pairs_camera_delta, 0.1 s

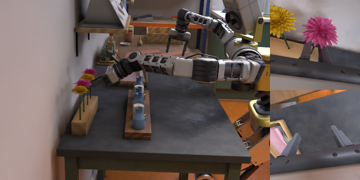R 224 -210 1936, -21 92 33, 98 20 5, 80. L -177 -20 1378, -88 43 18, 2 -34 94, 19. Base. Camera 1352, 3 -94 -33

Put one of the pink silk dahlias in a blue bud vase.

R: position x=+0 y=+0 z=+0 | L: position x=+0 y=+0 z=+0 grip=-6
